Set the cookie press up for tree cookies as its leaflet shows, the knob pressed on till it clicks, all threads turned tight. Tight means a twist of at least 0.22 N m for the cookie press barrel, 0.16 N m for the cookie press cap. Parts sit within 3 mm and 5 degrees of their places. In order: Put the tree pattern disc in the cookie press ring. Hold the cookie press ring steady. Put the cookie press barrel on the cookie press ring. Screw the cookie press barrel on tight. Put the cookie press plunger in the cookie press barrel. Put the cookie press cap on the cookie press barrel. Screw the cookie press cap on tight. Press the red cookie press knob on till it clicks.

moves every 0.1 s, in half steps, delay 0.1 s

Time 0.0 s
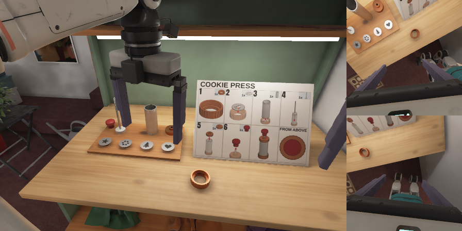C530 R580558296500600500588500453128e626504238 L486559332500600500588500453128e451509268

hold
R501478503508500497500
R502442505520500489500
R504418506528500485500
R503414508528500485500
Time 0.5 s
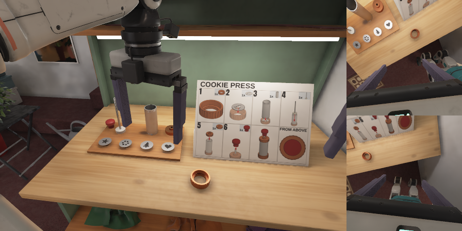C530 R580547297506599513588501453128e623499233 L486559332500600500588500453128e451509268

R505416509528500485500e465468458
R505416509528500483500
R503412508528500483500
R503412508528500483500
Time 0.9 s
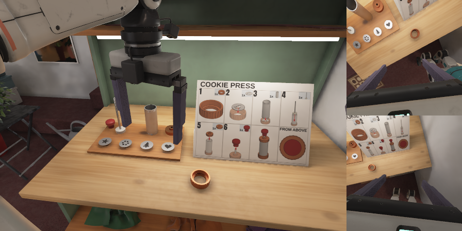C530 R581527299517593534588500453128e616493224 L486559332500600500588500453128e451509268

R504438506522500489500
R501474503509500495500
hold
hold
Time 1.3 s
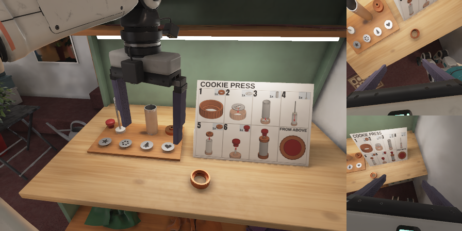C530 R582519300522588542588500453128e613492221 L486559332500600500588500453128e451509268

hold
hold
B502500500
B511500500
B525500500
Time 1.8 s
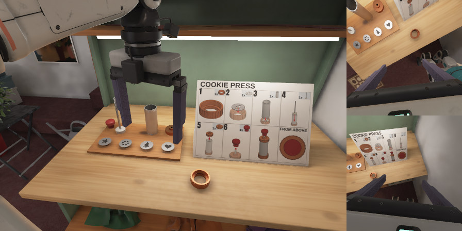C530 R582519301522588542588500453128e613492223 L487559333500600501588500453128e452509269

B540500500
B549500501
B550500501
B543500500
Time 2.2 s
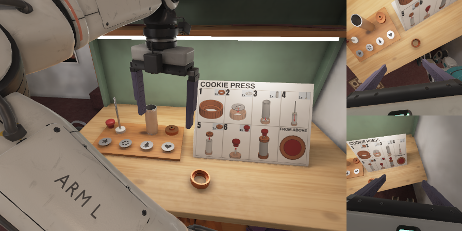C530 R592519319522588542588500453128e623492241 L496559351500600500588500453128e461509286

B531500500
B514500501
B502500509
B497500524
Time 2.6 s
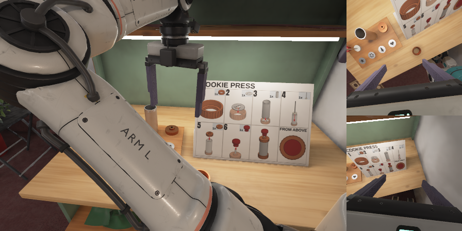C530 R595519327522588542589500454128e627492249 L499559358500600500589500454128e465509293

B498500541
L497502501 B500500552
R499500502 B501500553
B501500546
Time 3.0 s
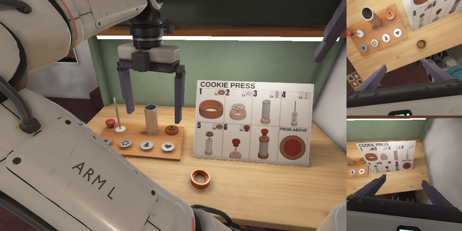C530 R581519330515588545594500467128e624492257 L481559346500600500594500467128e457510277

B500500531
hold
L503500502
hold
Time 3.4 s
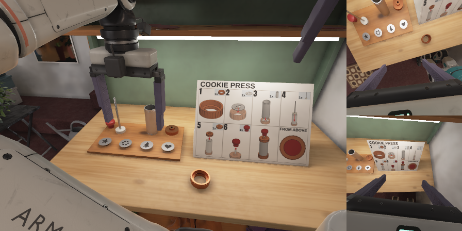C530 R575519330513588546596500472128e622492260 L476559341500600500596500472128e454510271

hold
R500500500
hold
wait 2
R504548498487480487460 L498520518502538501460
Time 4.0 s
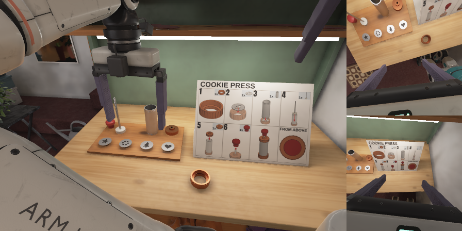C530 R576519331513588546596500472128e622492260 L476559342500600500596500472128e455509272

R506598499477458473500 L498542535503576502460
R500614514480446469500 L499552545503588502460
R492606523486442474500e523520537 L498548542505588503500e479538534
R478598533497438479500e521520533 L498546539507588504500e484534530
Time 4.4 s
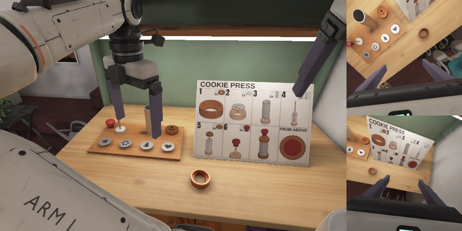C530 R576539332516590539598480506088e628496269 L475568349499600502567502426120e449518280

R464592546507434483500e523524535 L496546541506588506467e487534530
R448582552515432488500 L498548542504588505500e489534531
R434572552522432493500 L498548542503588507500
R422562544526434498500 L496546541504588508500
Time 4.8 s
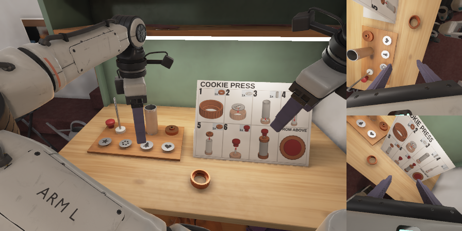C530 R566559342504586552580466550088e632501276 L475579358498600506505506400076e447525287

R412556534527434504500 L498546542504588508500
R402552520527436506500 L499548540503588509500
R396550504527436511500 L499548540505588511500
R394550482525440517500e507532529 L498546542505586511500
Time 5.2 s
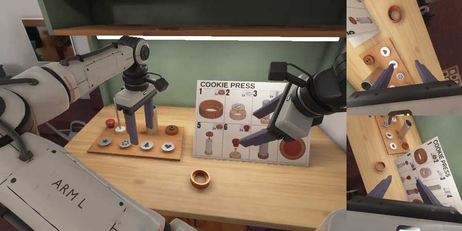C530 R546572348474574562548454575088e634509285 L474589367497599510441506420076e447531293

R400552466519448522500 L496544545502584511500
R413560453506462526500 L495540550503572509500
R431568448497476529500 L496538555503552507500
R456572458486498532500 L493532563502528504500
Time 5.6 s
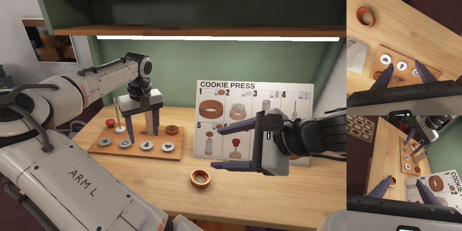C530 R526585339442560555529452583088e635520293 L473599378496599514406501466076e450532300

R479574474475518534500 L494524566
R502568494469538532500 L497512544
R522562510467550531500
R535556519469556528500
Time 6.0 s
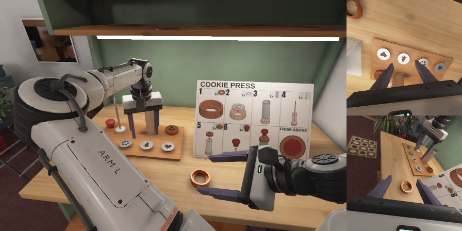C530 R523600335438556555553479582088e636543303 L472603389496599514404500473076e455531307

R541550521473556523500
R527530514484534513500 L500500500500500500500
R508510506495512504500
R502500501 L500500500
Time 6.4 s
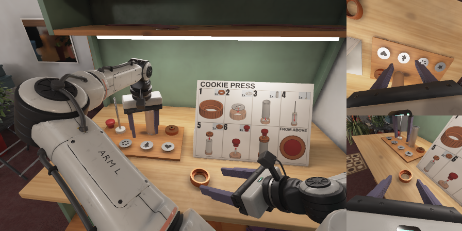C530 R529609339449558564578500563088e636553305 L472603389496599515404500473076e455531307

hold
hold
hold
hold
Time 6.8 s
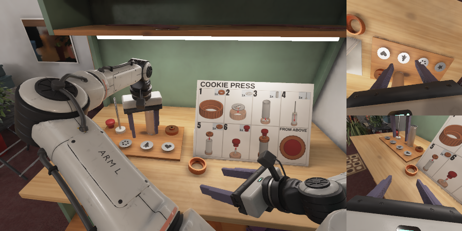C530 R529609339450558564578500562088e636553305 L472603389496599515404500473076e455531307

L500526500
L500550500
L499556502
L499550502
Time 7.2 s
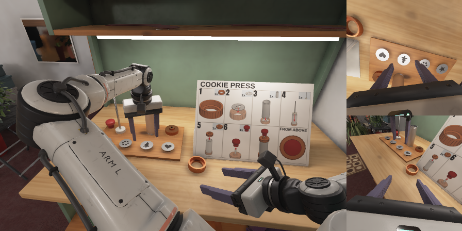C530 R529609339450558564578500562088e636552305 L472610389496599514404500473076e454534308

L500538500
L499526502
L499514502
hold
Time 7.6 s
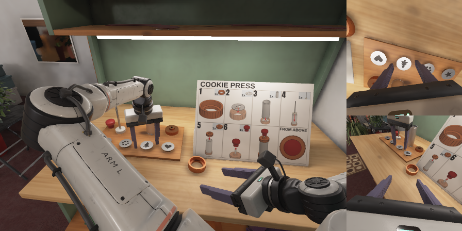C530 R529609339450558564578500562088e636552305 L472618390496599514404500473076e454536309

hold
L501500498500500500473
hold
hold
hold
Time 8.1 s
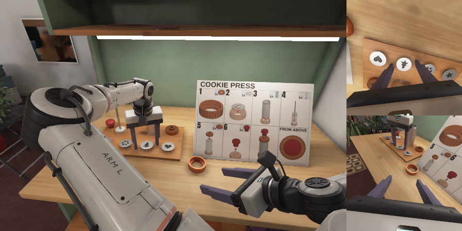C530 R529609339449558564578500562088e636552305 L472618389496599514404500473076e454536309

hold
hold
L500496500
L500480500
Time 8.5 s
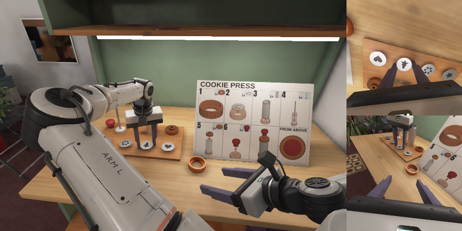C530 R529609339449558564578500562088e636552305 L472618389496599514404500473052e454536309

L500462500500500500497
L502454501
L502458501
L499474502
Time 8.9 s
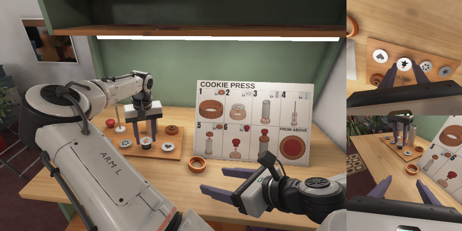C530 R529609339449558564578500562088e636552305 L472610389496599515404500473052e455533308

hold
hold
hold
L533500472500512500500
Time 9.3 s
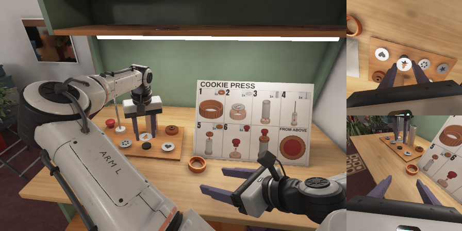C530 R529609339449558564578500562088e636552305 L472608390496599514404500473052e455533308

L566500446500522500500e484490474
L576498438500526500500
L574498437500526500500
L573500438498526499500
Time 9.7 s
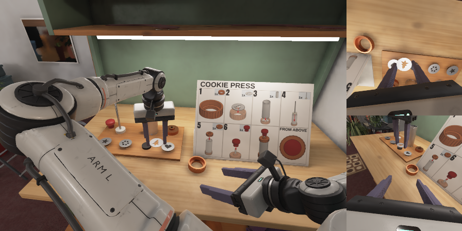C530 R529609339449558564578500562088e636552305 L487608377498599516400500491052e451531302

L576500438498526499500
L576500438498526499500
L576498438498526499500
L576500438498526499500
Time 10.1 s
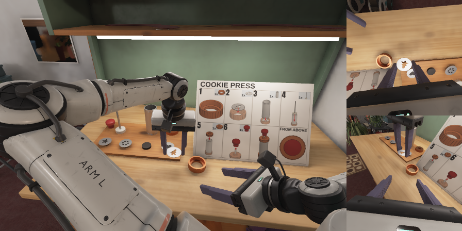C530 R529609339449558564578500562088e636552305 L504607363501599515401499511052e451530300

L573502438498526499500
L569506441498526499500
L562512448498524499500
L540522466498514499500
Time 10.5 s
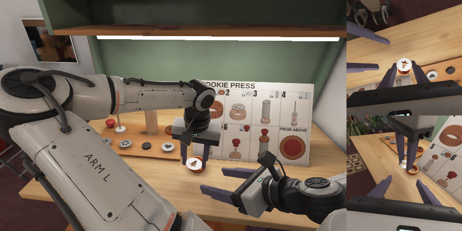C530 R529609339450558564578500562088e636552305 L520609351504599514405499530052e455525302

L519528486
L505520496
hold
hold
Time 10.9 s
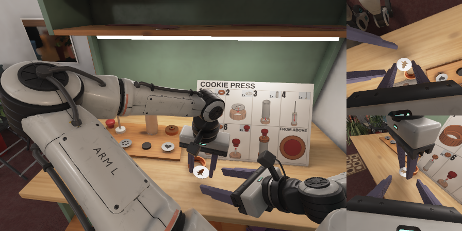C530 R529609339449558564578500562088e636552305 L522613349504599514405500532052e456525304

hold
R498500521500502500495 L500500522
R496500541500506500500 L499502540
R495500547500508500500 L498502549
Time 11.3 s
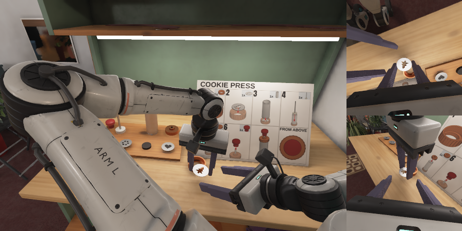C530 R529609343451558565580500560088e635552306 L522613353505599514405500532052e458525306

R496500545500508500500 L498500549
R496498545500506500500 L499500548
R496498541500506500500 L499500545
R499500526 L498500528
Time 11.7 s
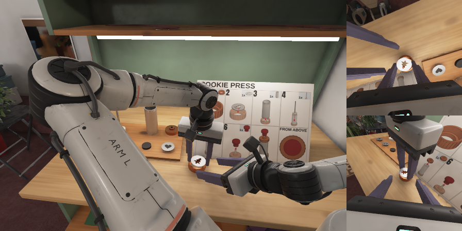C530 R528609353455558567583500556083e632553306 L521613364505599513405500532052e462525310

hold
hold
hold
R500500500 L500510500
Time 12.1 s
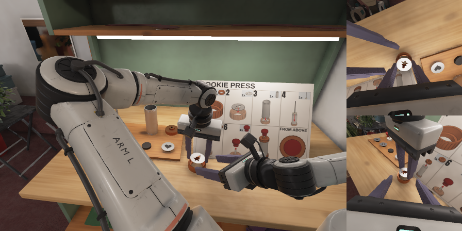C530 R528609354455558568583500556083e631553306 L521613365505599514405500532052e462525310

L500518500
L500516500
L500512500500500500516
L500508500
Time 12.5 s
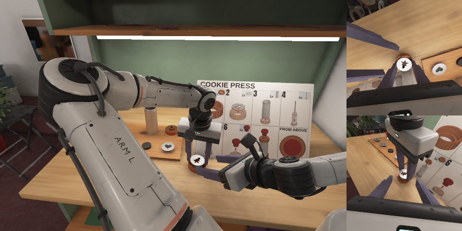C530 R528609354455558568583500556083e631553306 L521616365505599514405500532052e462526311

hold
hold
hold
hold
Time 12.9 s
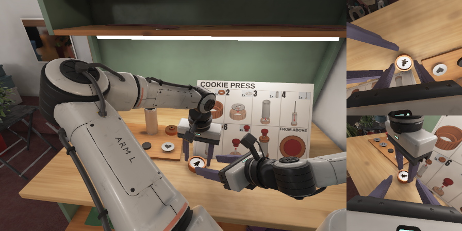C530 R528609354455558568583500556083e631553306 L521617365505599514405500532068e462526311

hold
hold
L500454500
L496416502500496500500
L487424508501472498500
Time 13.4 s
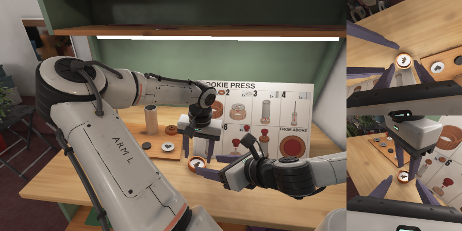C530 R528609354455558568583500556083e631553306 L521607365505599514405500531068e462524309

R498502503 L477456516502442494500
R489514517 L468480522504422491500
R480526530 L464490524507412490500
R478530536 L462492527508408488500
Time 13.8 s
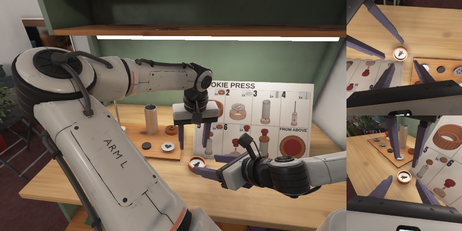C530 R525612357455558568583500556083e629555306 L515601369502598519403507476068e460521305

R480528533 L462492527509408487512
R482522527 L465488527510408485500e502482482
R485518522 L467484528510410482500e506480485
R489514519 L469482528511412481500
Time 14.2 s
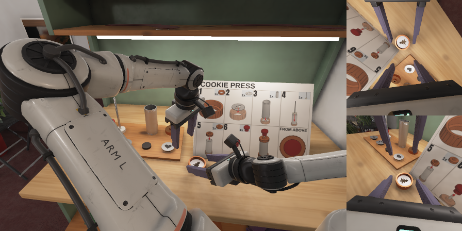C530 R521617364455558568583500556083e623559307 L506598375498597526443520420068e461518302

R490514515499500502460 L471480529512412479500
R494508508500500500460 L471478529511412476500
R498502503500500500460 L471478529512412475500
L470476530512412475500e512480489
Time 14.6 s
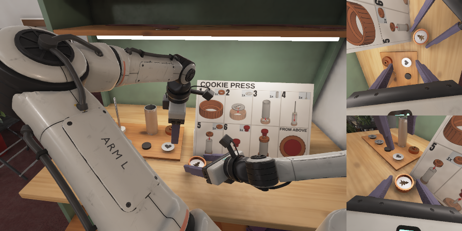C530 R520619366455558567583500556083e622560307 L500594382495594533510533406080e461515299

L471476529513414473500e511484491
R503500499502500501460 L471476529515416471500e496500495
R501500498500500500490 L470478530516416470500e497502498
R500500500500500500490 L470478530514414468500
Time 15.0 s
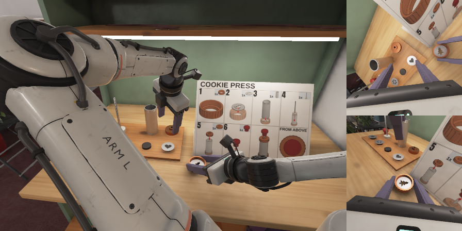C530 R520619366455558567583500556063e622561307 L493588388493592539571532438080e462513298

R500500500500500500490 L473476530515416467500e498502499
L471478531516418465500e494506501
L468482534516420465500e503498502
L468486536516428470500
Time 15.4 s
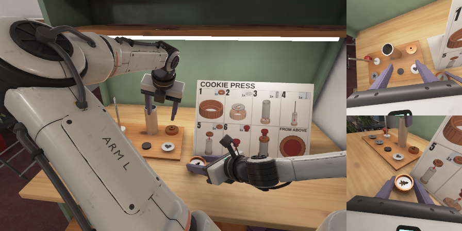C530 R520619366455558567583500556063e622561307 L486583395490589544599512498080e462513298

L466492542512442475500
L463504555507466486500
L462514559502486497500
L477510538
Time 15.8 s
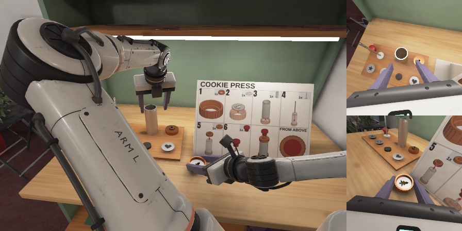C530 R520619366455558567583500556063e622561307 L478584407487588546596500527080e466515304

L492502512
hold
hold
L497530515
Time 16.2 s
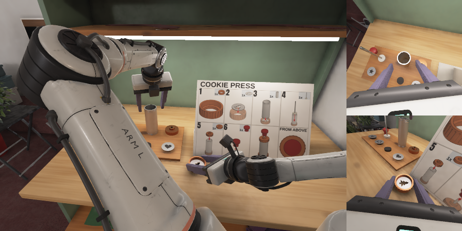C530 R520619366455558567583500556063e622561307 L477584408487588546596500527080e466516305

L493558532
L491566535
L491558530
L493546524
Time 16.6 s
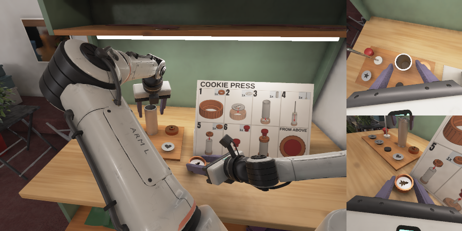C530 R520619366455558567583500556063e622561307 L475597415487588546596500527080e468522313

L495532518
L498516511
hold
hold
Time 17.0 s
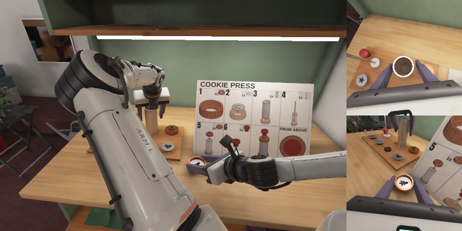C530 R520619366455558567583500556063e622561307 L475602418487588546596500527080e468524315

L501500498500500500460
L500500500500500500460
L500500500500500500460
L500500500500500500460
L500500500500500500460
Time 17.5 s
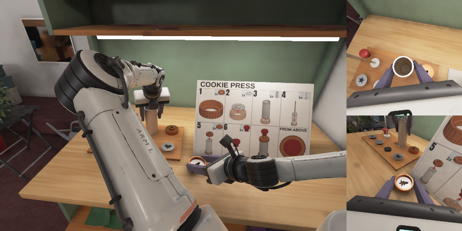C530 R520619366455558567583500556063e622561307 L475602418487588546596500527053e468524315

L498500499500500500490
L498496499500500500490
L500480500500500500490
L502462501
L502454501
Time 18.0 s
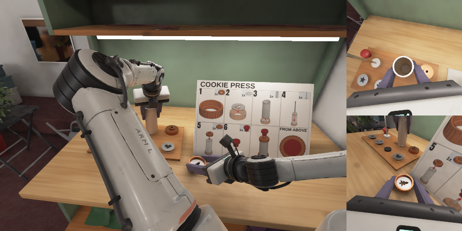C530 R520619366455558567583500556063e622561307 L475598417487588546596500527053e468523314

L501456498
L500472500
L500490500
hold
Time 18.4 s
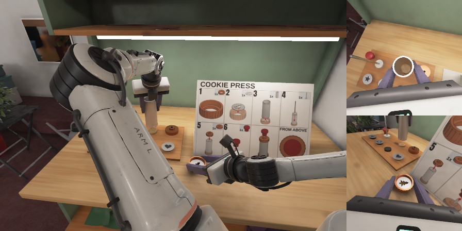C530 R520619366455558567583500556063e622561307 L475592417487588546596500527053e468522313

hold
L496492459500510500500e470486463
L494486419500520500500e438482424
L506484410501524498500
L526488419498524499500
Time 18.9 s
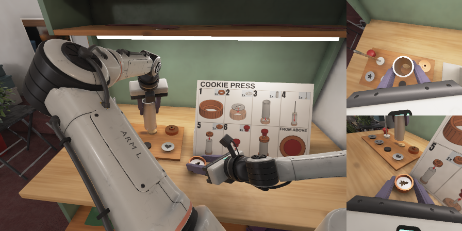C530 R520619366455558567583500556063e622561307 L474590406492587548598500517053e458519300

L552492431497522501500
L572494440497520501500
L582494447497520501500
L587494450498522499500
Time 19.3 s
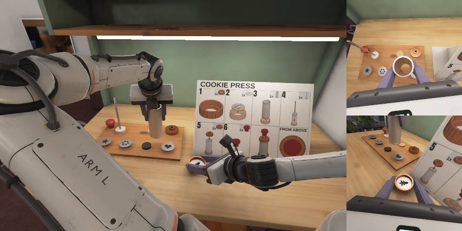C530 R520619366455558567583500556063e622561307 L487588392499587548600500501053e454518292

L588494448498522499500e506484487
L586496447500522500500e510480490
L585500446500522500500e508486491
L580506443498522499500e504492493
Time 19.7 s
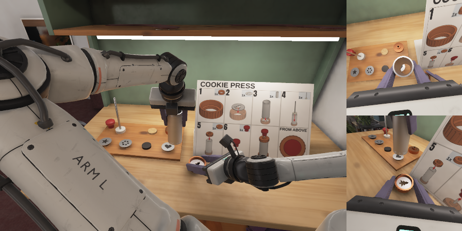C530 R520619366455558567583500556063e622561307 L506587380507588548599501484053e456514290

L570514439498524499500e500496493
L559522441498522499500e499498494
L539530461498514499500e499500502
L517532482
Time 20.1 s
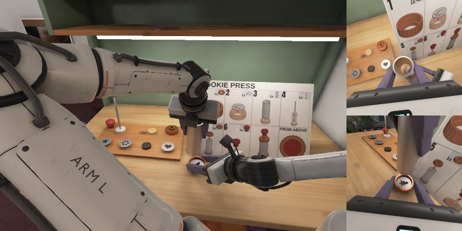C530 R520619366455558567583500556063e622561307 L521591368514588546595501469053e457513289

L504522493
hold
hold
hold
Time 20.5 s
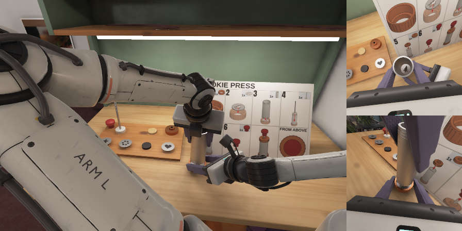C530 R520619366455558567583500556063e622560307 L522595366515588545595500468053e457514290

hold
L500510500
L501520498
L500520500
L500514500
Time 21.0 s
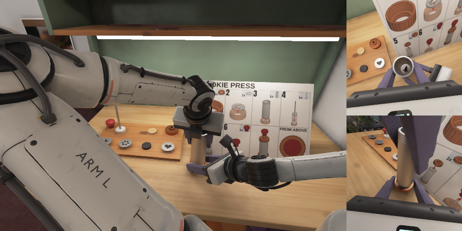C530 R520619366455558567583500556063e622560307 L522598366515588545595500468053e457514291

L502508501
L501504503500502500500
L499502502501510498500
L498500499501518498500
